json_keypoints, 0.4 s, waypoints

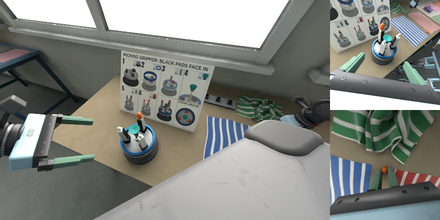R 209 -609 823, 16 -7 -98, -35 -94 1, 17. L 411 106 989, -1 -78 -62, -100 2 0, 108. Base. Head -25 50. Camera 193 -33 1280, 58 -27 -77, -42 -91 0
{"right": {"points": [189.3, -601.0, 941.6, 215.0, -591.9, 823.3, 202.2, -626.4, 823.6]}, "left": {"points": [412.7, 200.6, 1063.2, 346.9, 107.6, 988.7, 475.4, 105.4, 988.9]}, "base": [0.0, 0.0, 0.000], "head": [-0.435, 0.874]}

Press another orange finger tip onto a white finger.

{"right": {"points": [191.2, -598.2, 979.4, 215.6, -592.1, 861.1, 205.1, -620.7, 861.3]}, "left": {"points": [412.7, 201.0, 1063.2, 347.0, 108.0, 988.7, 475.4, 105.7, 988.9]}, "head": [-0.433, 0.875]}
